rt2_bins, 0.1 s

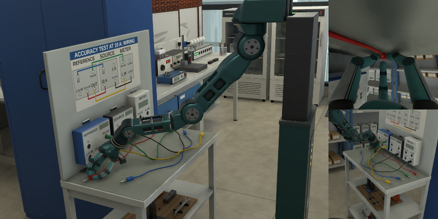R 635 334 820, 34 69 -64, -63 67 38, 14, tips 0 -15 153, 15 9 154, -12 7 152. Base. Camera -275 1485 1535, 42 -86 -30, -90 -43 -5

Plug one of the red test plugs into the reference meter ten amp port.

0 128 128 128 128 128 128 255 128 128 128 129 128 129 127 129 129 128 128 128
